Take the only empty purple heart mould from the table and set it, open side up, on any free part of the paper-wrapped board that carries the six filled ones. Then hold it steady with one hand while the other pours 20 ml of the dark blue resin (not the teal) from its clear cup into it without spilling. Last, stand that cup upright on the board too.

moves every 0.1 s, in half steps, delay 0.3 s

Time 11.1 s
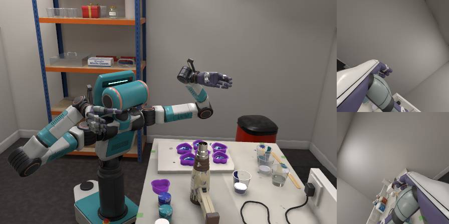C521 R444599493594498467467501406093t515490622i521603619m504605623r487605619l472601598e353652502 L556586582526503404404502474093t515510622i521397619m504395623r487394619l472399598e551650661

hold
R498496502 L498496502
R498488502e502494500 L496488503e502498486
R496476503e502484502 L496476503e502494479
R496468503e501474504 L496468503e497484482
R499462504e501468506 L497460505e497474484
R498454502498500498500e501462506 L498454502498500498500e493468483
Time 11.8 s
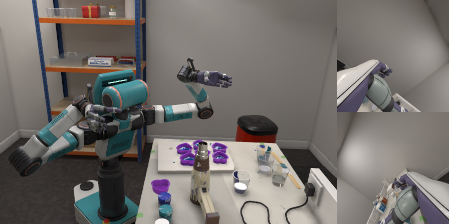C521 R443596493594498467467501406093t515490622i521603619m504605623r487605619l472601598e353650502 L556583582526503403403502474093t515510622i521397619m504395623r487394619l472398598e551649658

R498446502e510462500 L498448502e494466475
R498448500500500500500e510460500 L500448500500500500500e494464477
R498458502e503464506 L498458500e492466487
R498460502e497462507 L498460502e490468492
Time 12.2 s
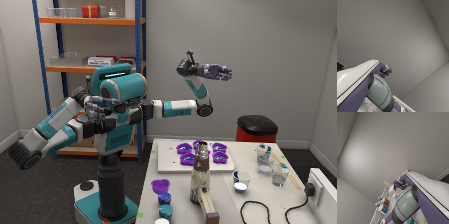C521 R443586494594497467467500406093t515490622i521603619m504605623r487605619l472601598e355643502 L555573583526502403403502474093t515510622i521397619m504395623r487394619l472398598e550642654

R500458500e497460509 L500456502e491466493
R500456500e495458509 L500456500e491464493
R500458500e495458509 L500458500e491464493
R500460502e497462507 L498460500e491466495
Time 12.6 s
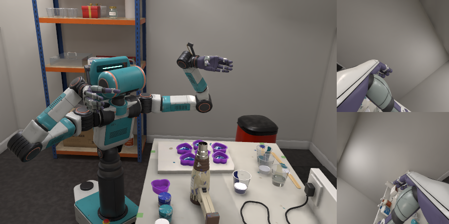C521 R443577494594498467467501406093t515490622i521603619m504605623r487605619l472601598e355634504 L555563583526502403403502474093t515510622i521397619m504395623r487394619l472398598e548634651

R500458500e499462506 L500458500e491464493
R498456500e499460506 L500456500e490464492
R498456500e499458506 L500456500e490464490
R500458500e497460507 L500460500e491466493
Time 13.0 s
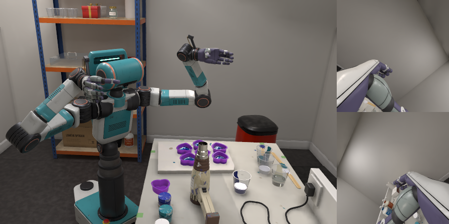C521 R443567494594498467467501406093t515490622i521603619m504605623r487605619l472601598e354625505 L555554583526502403403502474093t515510622i521397619m504395623r487394619l472398598e546626650

R502460500e497460507 L500460500e491466493
R500460500e499460506 L500458500e490464492
R500458500e499460506 L500458500e490464490
R500458500e499460506 L500458500e490464490
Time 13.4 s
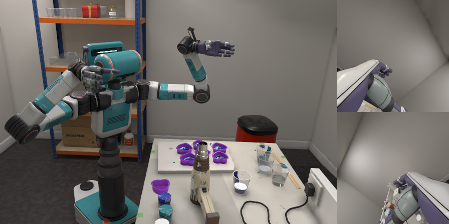C521 R443558494594498467467501406093t515490622i521603619m504605623r487605619l472601598e354616507 L555545583526502403403502474093t515510622i521397619m504395623r487394619l472398598e544619648

R500456500e499458506 L500458500e490464488
R498458500e499460506 L500458500e490466488
R494458503e495460507 L496458503e490466488
R498460502e499460506 L498460502e490466488
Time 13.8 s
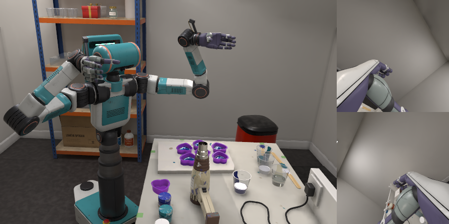C521 R443549493594498467467501406093t515490622i521603619m504605623r487605619l472601598e354607508 L556535582526502403403502474093t515510622i521397619m504395623r487394619l472398598e542611645

R506462499e503462504 L504464499e489468484
R508468497e503464504 L504468499e489474482
R502474500502500500500e497468505 L502474502500500502500e489480484
R498482502e497480505 L498482502e491488481
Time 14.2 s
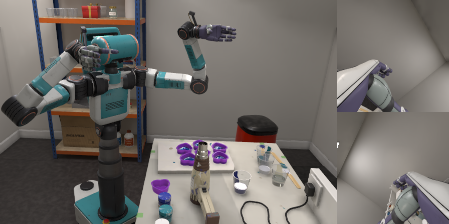C521 R442541493594498467467501406093t515490622i521603619m504605623r487605619l472601598e352601509 L555528582526502403403502474093t515510622i521397619m504395623r487394619l472398598e540605643

R498492500 L500492498e492500479
R499500496 L501500494e495502483
hold
L498496500
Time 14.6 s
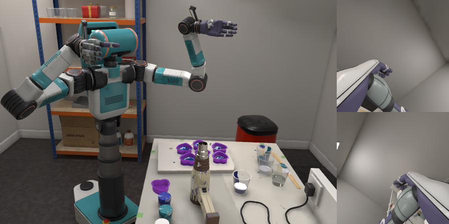C521 R444537493594498467467502406093t515490622i521603619m504605623r487605619l472601598e352594510 L556523583526502403403501474093t515510622i521397619m504395623r487394619l472398598e538602639

hold
R500500500500500502500 L500498498
R504512499499498504500 L503504491502500500500
R510526500497494509500 L506514479506500499500
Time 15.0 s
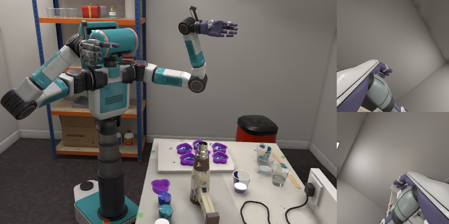C521 R443537493594498467467502406093t515490622i521603619m504605623r487605619l472601598e352594510 L556523582526502403403501474093t515510622i521397619m504395623r487394619l472398598e537602638

R520550497498492514500 L513528455508502501500
R527570493499488520500 L517542436511504502500
R531584493498486523500 L520552426513506504500
R532590495496484525500 L522558425513504504500
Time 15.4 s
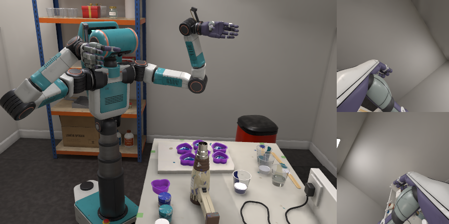C521 R446543493595504470470499405093t515490622i521603619m504605623r487605619l472601598e350596511 L558527576525506403403502475093t515510622i521397619m504395623r487394619l472398598e537604636

R532592495497484527500 L520564426513504502500e489530486
R531592493497486527500 L518568428513504502500e490528492
R532592495496484525500 L517570434513504502500
R532592495498484525500 L513574437513506502500
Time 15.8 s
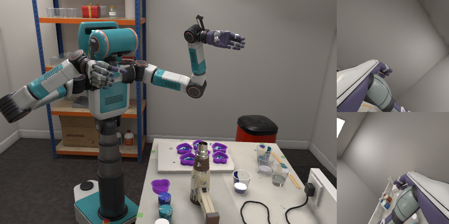C521 R453564491596522481482492402093t515490622i521603619m504605623r487605619l472601598e344600514 L562540559521516404402502479093t515510622i521397619m504395623r487394619l472398598e534610632

R530592495499486527500 L512578439513506502500
R532592495497486527500 L514580443513504502500
R530592497496484525500 L511582447513504502500e489528494
R530594497496484525500 L510584450513504504500e489528498
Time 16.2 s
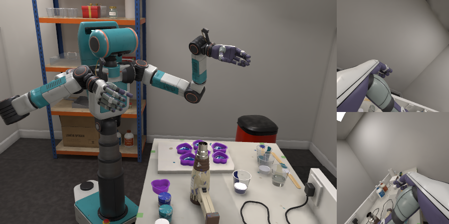C521 R460585490591540491496488401093t515490622i521603619m504605623r487605619l472601598e343604515 L566558545517526405402503483093t515510622i521397619m504395623r487394619l472398598e532617629

R530594497497484527500 L509586456513504502500e490528500
R530594497499486527500 L507588458513504502500
R530592495498486525500 L505590459513504502500
R530592495496484525500 L503592461511506502500
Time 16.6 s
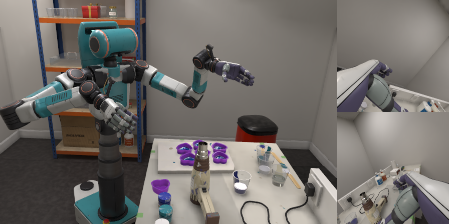C521 R467607489582557500511485402093t515490622i521603619m504605623r487605619l472601598e346609514 L568577534514536408401503486093t515510622i521397619m504395623r487394619l472398598e529623629

R530594497497484527500 L502596467513506502500
R532594498497486527500 L501594473513504502500e489526506
R531592501496486525500 L500594478511504502500
R530594499498488523500 L499598480513504502500
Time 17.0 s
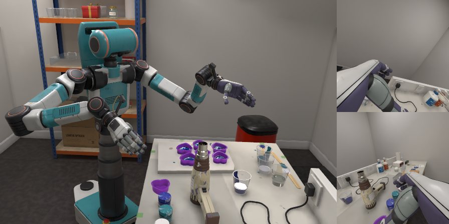C521 R473629489569572508525487404093t515490622i521603619m504605623r487605619l472601598e353615513 L569598525509544411400502490093t515510622i521397619m504395623r487394619l472398598e526630628

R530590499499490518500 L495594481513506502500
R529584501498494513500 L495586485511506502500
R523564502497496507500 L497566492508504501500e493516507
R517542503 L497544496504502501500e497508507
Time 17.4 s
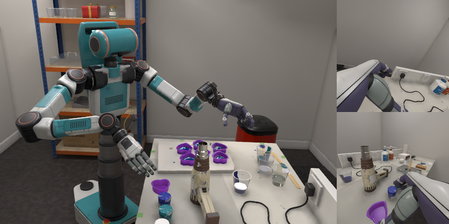C521 R480650489554583513536491407093t515490622i521603619m504605623r487605619l472601598e362621512 L569620520506552415400501494093t515510622i521397619m504395623r487394619l472398598e522637629

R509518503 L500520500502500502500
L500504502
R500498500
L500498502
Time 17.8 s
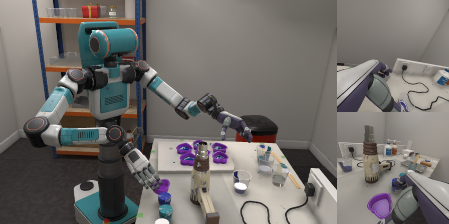C521 R484660489551585513538491408093t515490622i521603619m504605623r487605619l472601598e367626513 L568631519503556417400500496093t515510622i521397619m504395623r487394619l472398598e521639630

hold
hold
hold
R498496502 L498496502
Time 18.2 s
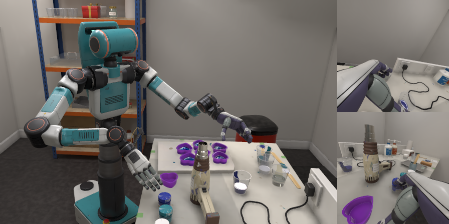C521 R484661489552585513538491408093t515490622i521603619m504605623r487605619l472601598e367626513 L568631519503556417400500496093t515510622i521397619m504395623r487394619l472398598e521639630

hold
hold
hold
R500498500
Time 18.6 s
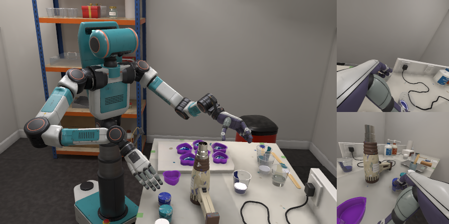C521 R484660489552585513538491408093t515490622i521603619m504605623r487605619l472601598e367626513 L569630519503556417400500496093t515510622i521397619m504395623r487394619l472398598e521639630

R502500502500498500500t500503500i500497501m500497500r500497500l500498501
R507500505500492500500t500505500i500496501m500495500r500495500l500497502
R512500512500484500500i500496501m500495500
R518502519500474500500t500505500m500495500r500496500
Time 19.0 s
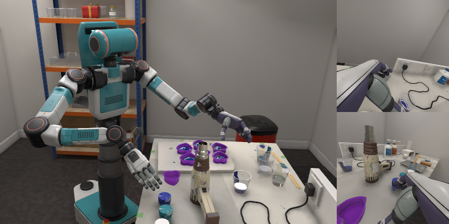C521 R483660489551585513539491408093t515491622i521603619m504605623r487605620l472601599e366625513 L568631519503556417400500496093t515510622i521397619m504395623r487394619l472398598e521639630

R521500527500468500500m500496500r500497500l500497501
R521494529500466500500
R523494528500464500500i500499501
R525494528500462500500t500502500i500496501m500498500r500498500l501497502
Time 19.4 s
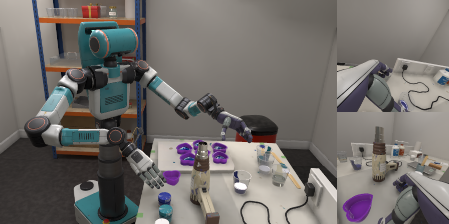C521 R487661494548585522554491417087t515497622i521599620m504598623r488599620l472598600e368624512 L568630519503556417400500496093t515510622i521397619m504395623r487394619l472398598e521639630

R525498528502464500500t500501500i500498501m500499500r500499500l501499501
R526506530500468500500m500501500l501499501
R526518530500474500500m500501500r500501500l500502499e530498497
R523530526500482500500
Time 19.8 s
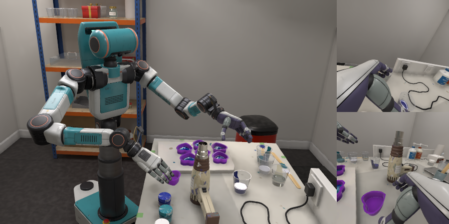C521 R492660500540585535575491435083t515498622i521596621m504596623r488597620l472595602e373621510 L568630519503556417400500496093t515510622i521397619m504395623r487394619l472398598e521639630

R520538523500490500500
R516538522
R511528514
R508516509
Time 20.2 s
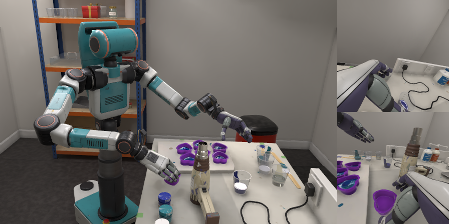C521 R498666506535585540584491446083t515498622i521597621m504597623r488598620l472596601e379622510 L568630519503556417400500496093t515510622i521397619m504395623r487394619l472398598e521639630

R503510506
R500504502
hold
hold
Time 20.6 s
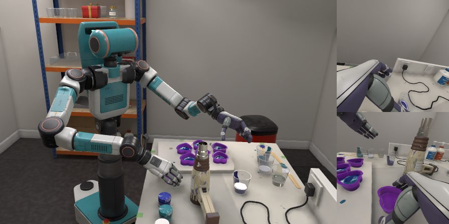C521 R499671509535585540584491447083t515499622i521597621m504597623r488598620l472596601e381625511 L568630519503556417400500496093t515510622i521397619m504395623r487394619l472398598e521639630

Rt500501500i500499500m500499500r500499500l500499500
Rt500505500i500495501m500495500r500496500l500496502
Ri500496501l500498501
Ri500499500m500495500r500496500l500501500
Rt500504500i500498501m500495500r500496500l500499501
Ri500496501m500495500r500496500l500496501
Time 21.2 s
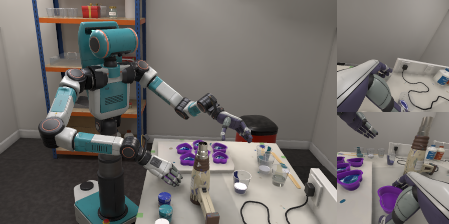C521 R499671509535585540584491446076t515502622i521594622m504593623r488595620l472594602e381625511 L568630519503556417400500496093t515510622i521397619m504395623r487394619l472398598e521639630

Rt500503500m500495500r500496500l500496502
Rt500503500i500495501m500495500r500496500
Ri500499500m500495500r500496500l500501500
Rt500498500i500501500m500495500r500496500l500498501
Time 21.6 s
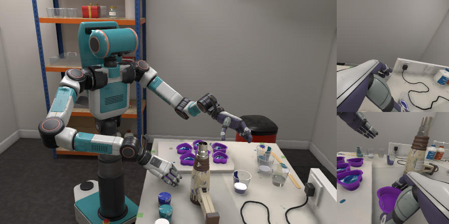C521 R499671509535585540584491446069t515505622i521591622m504589623r488591620l472592603e381625511 L568630519503556417400500496093t515510622i521397619m504395623r487394619l472398598e521639630

Rt500499500i500499500m499500500r500495500l500496502
Rt500501500m500501500r500495500l500492502
Rt500503500i500497500m500501500r500496500l500493502
R500494500m500499500r500497500
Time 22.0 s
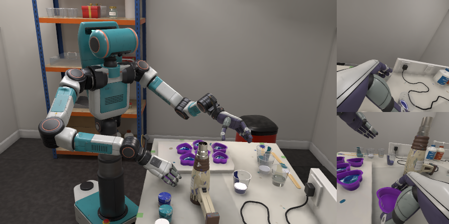C521 R499671509535585540584491446067t515505622i521590623m504584623r488585620l472589604e381625511 L568630519503556417400500496093t515510622i521397619m504395623r487394619l472398598e521639630

R500488500t500503500i500497501m500498500r500498500l500497501
R500476502m500497500r500498500
R498464502t500502500i500497501r500498500l501498501
R498462500
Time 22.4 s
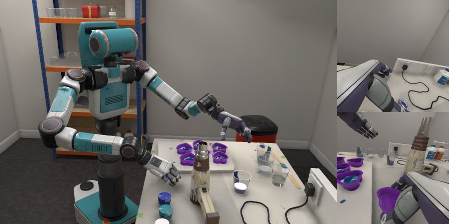C521 R499670509535585540584491446064t515507622i521588623m504585623r488581620l472583606e381625511 L568630519503556417400500496093t515510622i521397619m504395623r487394619l472398598e521639630

R500470500t500502500
R500482502r500499500
Rm500498500l500499500
Ri500498500r500499500
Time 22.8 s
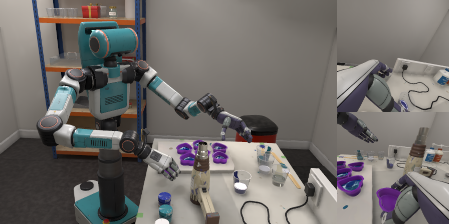C521 R499663509535585540584491446060t515509622i521586623m504583623r488579620l473580607e380621510 L568630519503556417400500496093t515510622i521397619m504395623r487394619l472398598e521639630

R500500500t499501500r500499500
R500500502t499502500i500498500
R498496514m500498500r500498500l500499500
R495494531500502500500t500503500i500498500
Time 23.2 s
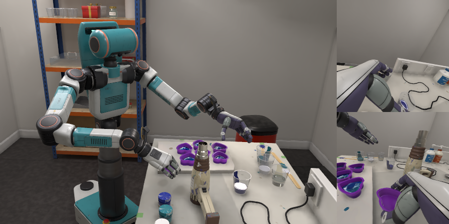C521 R499662509535585540584491446058t515509622i521585623m504581623r488578620l473579607e380621510 L568630519503556417400500496093t515510622i521397619m504395623r487394619l472398598e521639630

R493492556500504500500
R492490581500504500500i500498500
R490490595500504500500t500502499
R489490599500504500500
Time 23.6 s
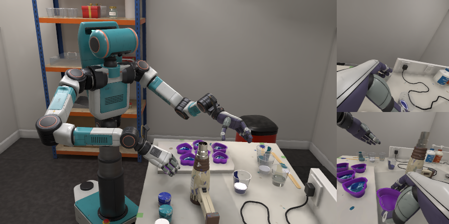C521 R499661515535585540583491445056t515511623i521584623m504580623r488577620l473578607e379622510 L568630519503556417400500496093t515510622i521397619m504395623r487394619l472398598e521639630

R489494603500504500500
R489496603500504500500 L500500500
R489500603500504500500 L499512494
R489502601500504500500 L500528486
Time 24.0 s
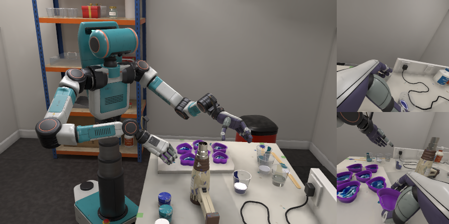C521 R496659537537585538581491442054t515512622i521583623m504580623r488577620l473578607e378627513 L568630519503556417400500496093t515510622i521397619m504395623r487394619l472398598e521639630

R490512595502504500500 L500554474
R492520585 L499574462
R494526560m500499500l500499501 L500582455
R496526537r500499500 L502576453e475506464
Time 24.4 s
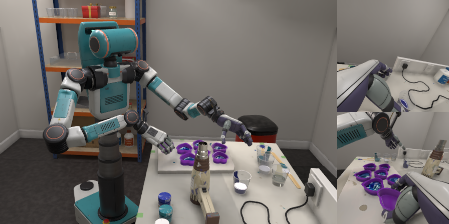C521 R494660556538585537579491440054t515512622i521583623m504580623r488577620l473578607e382634516 L569635517503556417400500496093t515510622i521397619m504395623r487394619l472398598e520640629

R497520517i500498500 L501558459e482500467
R499512504 L499536472e487498474
L500516486
Ri500499500
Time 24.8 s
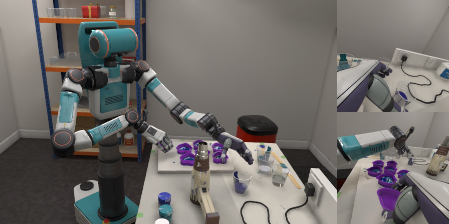C521 R493665568538584537579491439054t515512622i521583623m504579623r488576620l473577607e386643521 L569653506503556417400500496093t515510622i521397619m504395623r487394619l472398598e514643621

Rm500499500 L498498502
hold
Rt501501500
R498500500
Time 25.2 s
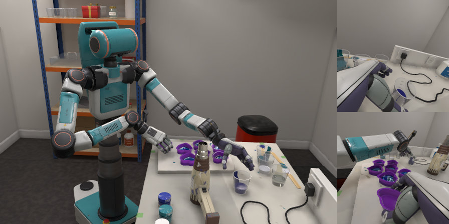C521 R493666568538584538579491440054t515512622i521583623m504579623r488576620l473577607e386643521 L569655505504556417400500496093t515510622i521397619m504395623r487394619l472398598e513642619

Ri500498500 L499502494t500497500i500503501m500503500r500503500l500502501
Rt500501500r500499500 L500508486t500495500i500504501m500505500r500505500l500503502
L500516476i500504501m500505500r500505500
R500498502i500499500 L502524465t500495500m500505500r500505500
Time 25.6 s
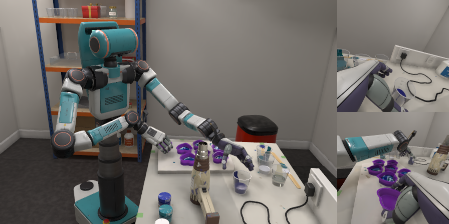C521 R493666568538584537579491439053t516512622i521583623m504579623r488576620l473577607e386643521 L569656504503556417400500496093t515509622i521397619m504395623r487395619l472399599e513642618

L501526461l500502501
L500524465
Rt499502500i500498500m500499500r500499500l500499500 L501518473i500501501
L501512484t500498500i500504501m500502500r500502500l500502501
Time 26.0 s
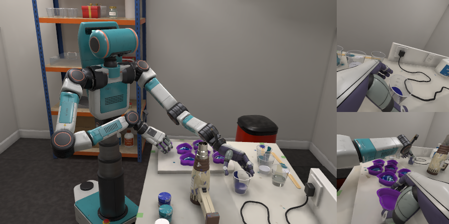C521 R493666568538584537579491439053t516512622i521582623m504579623r488575620l473577607e386643521 L569661497503556417400500496087t515503622i521401620m504402623r488402620l472402600e509639611

L499504492t499500500i500502501m500501500r500499500l500501500
L500500498t500501500m500499500r500499500
Lt500501500m500499500l500499500
hold
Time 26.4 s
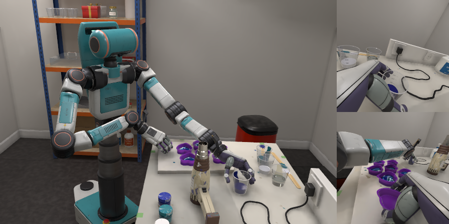C521 R493666568538584537579491439052t515513622i521582623m504578623r488575620l473576607e386643521 L569664493503556417400500496084t515502622i521403621m504403623r488403620l472404601e507636605

hold
hold
L500500500
L506500501
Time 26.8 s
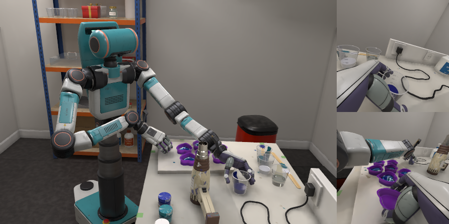C521 R493666568538584537579491439052t515513622i521582623m504578623r488575620l473576607e386643522 L569664492503556417400500496085t515503622i521403621m504402623r488402620l471403601e507636605

hold
L504498499
R498500500 L498500500
hold
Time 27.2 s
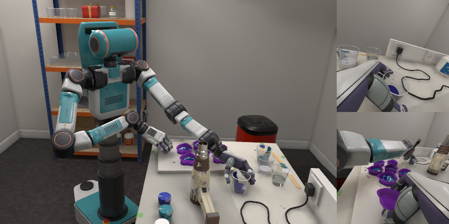C521 R493666568538584538579491440052t515513622i521582623m504578623r488575620l473576607e386643522 L570664492503556417400500496085t515503622i521403621m504402623r488402620l471403601e507636605

hold
L500498500t500497500i500503501m500503500r500503500l501503501
Lt500495500i500505501m500505500r500504500l501504502
Rt500501500 Lm500505500r500504500l500503501
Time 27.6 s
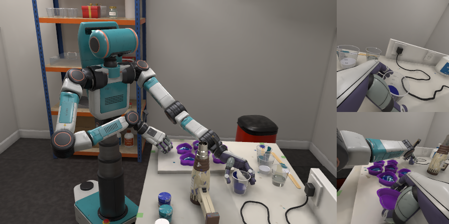C521 R493666568538584538579491440052t515513622i521582623m504578623r488575620l473576607e386643521 L570664492503556417400500496085t515503622i521403621m504402623r488402620l471403601e507636605

Lt500496500i500504501m500505500r500504500
Lt500496500i500503501m500505500r500504500l500502501
Li500506501m500505500r500504500l500504501
Lt500496500i500507501m500505500r500504500l500504502
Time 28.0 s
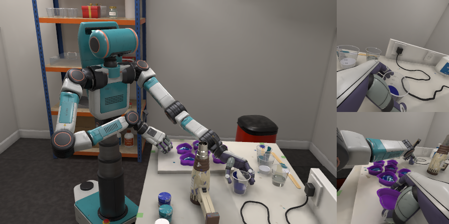C521 R493666568538584537579491440052t515513622i521582623m504578623r488575620l473576607e386643521 L570664492503556417400500496076t515498622i521408622m504407623r488406620l472407603e507636605

Lt500497500i500505500m500505500r500504500
Lt500501500i500499500m500505500r500504500l501500500
Lt500502500m500505500r500504500l500502501
Lm500505500r500504500l500504501
